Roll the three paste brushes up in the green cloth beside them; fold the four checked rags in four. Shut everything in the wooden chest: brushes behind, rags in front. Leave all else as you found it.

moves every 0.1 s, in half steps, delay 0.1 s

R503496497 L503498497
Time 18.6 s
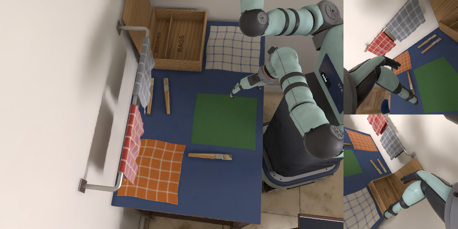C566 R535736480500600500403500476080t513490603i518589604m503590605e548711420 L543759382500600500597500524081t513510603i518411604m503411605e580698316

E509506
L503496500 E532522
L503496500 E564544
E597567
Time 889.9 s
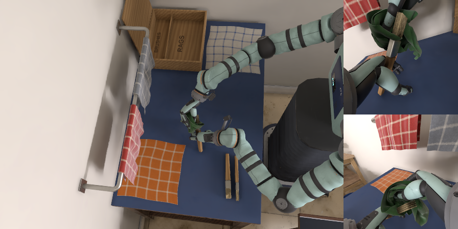C566 R492804368511562423401500486000t513531606i519542606m503538604e572784445 L501831369477587544597514521045t513490605i518433605m504432605e576797292

R507510491 Li501501501
R507510493
R507510493
R505508495
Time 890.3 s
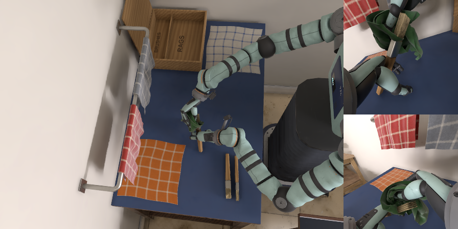C566 R493806370511562422401500486000t513531606i519543606m503539605e573785446 L501832369478587544597515521045t513490605i519432606m504432605e576798293

R506508497 Li499502500
R506508497 Li499501500
hold
R505502493
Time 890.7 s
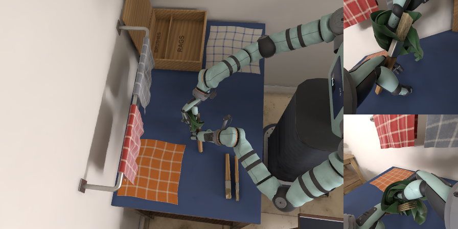C566 R493807371511562422401500486000t513531606i519542606m503539605e574786447 L501833369478587543597514521045t513490605i518433606m503432605e576798293

Li500500499
hold
Li500499499
Li500499500
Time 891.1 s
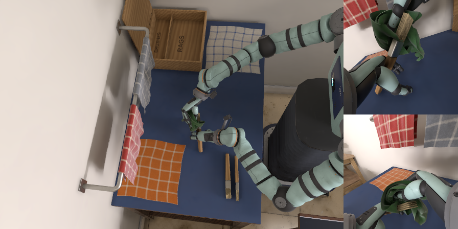C566 R493807371511562422401500486000t513531606i519542606m503539605e574786447 L501833370478587543597514521045t513490605i518432605m504432605e576798293

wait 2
R503500490
R500500486
R500500484
R502500484
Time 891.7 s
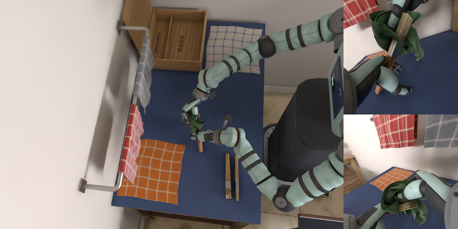C566 R493807370511562422401500486000t513531606i519542606m503539605e574786446 L501833369478587543597514521045t513490605i518432605m503432605e576798293

R502500482 Li500500501
R502498482
R501498480
R501498478
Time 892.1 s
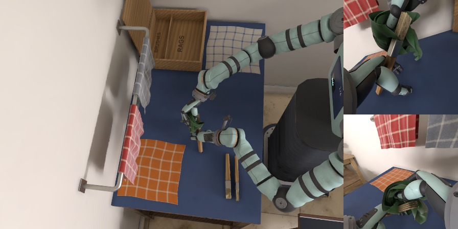C566 R492806369511562422401500486000t513531606i519542606m503539605e573785445 L501833369478587544597514521045t513490605i518431606m504432605e576798293

R501498478
R501498478
R501500478 Li499501499
R503500477
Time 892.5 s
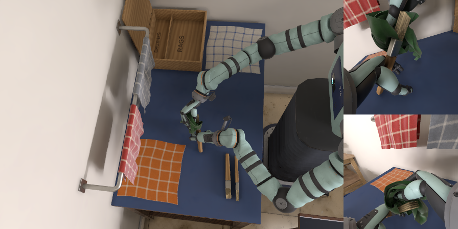C566 R492806368511562423401500486000t513531606i519542606m503539604e572785444 L501832368478587545597514521045t513490605i518432606m504432605e576798292

R503500479
hold
Li501500500
hold
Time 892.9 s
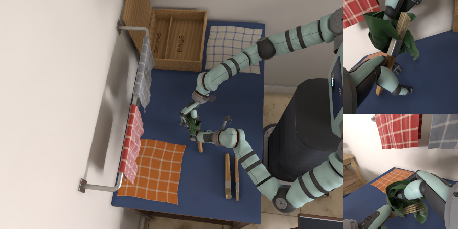C566 R492806367511562423401500486000t513531606i519542606m503539605e572785443 L501833369478587544597514521045t513490605i517432605m503432605e576798293

hold
R500500488
R499502490 Li500501500
R497504492
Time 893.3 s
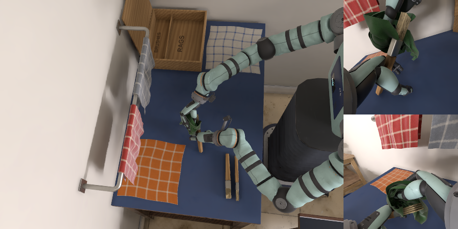C566 R491806367511562422401500486000t513531606i519542606m503539605e572784443 L501833369478587544597514521045t513490605i518431605m504432605e576798293

R495504495
R495504495 Li500502501
R495502495
R495502495
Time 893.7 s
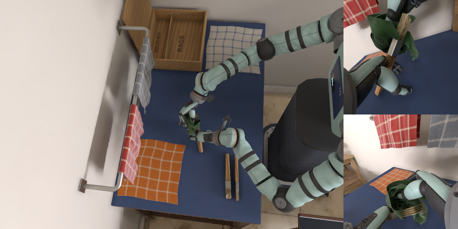C566 R490807367511562422401500486000t513531606i519542606m503538604e572784442 L501833369478587544597514521046t513490605i518431606m503432605e576798293

R495504495
hold
Li501503500
hold
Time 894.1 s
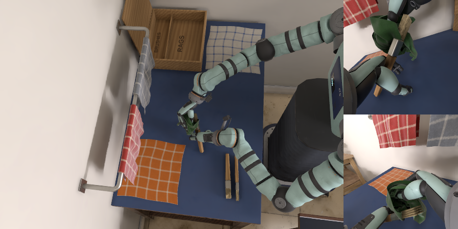C566 R489808367511562422401500486000t513531606i519542606m503538605e572784441 L501833369479587544597513521046t513490605i518431606m503432605e576798293

hold
hold
R505496493
R509494491
R511492491 Li500503499
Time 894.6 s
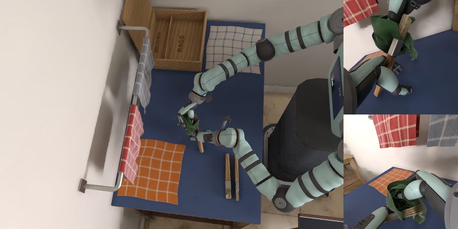C566 R489808367511562422401500486000t513531606i519542606m503538605e572784442 L501833369479587544597513521045t513490605i518432606m504432605e576798293

R511492491
R513492488
R513494488 Li500501500
R513494488
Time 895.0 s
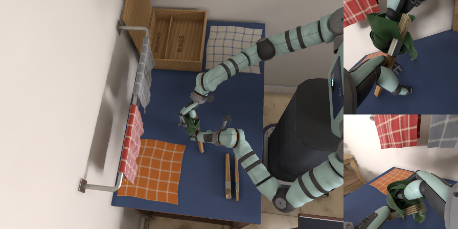C566 R491806367511562422401500486000t513531606i519542606m503539605e572785443 L501833369478587544597514521044t513490605i518434605m504432605e576798293

R513492488 Li500500501
R512492486
R512492486
R514492486
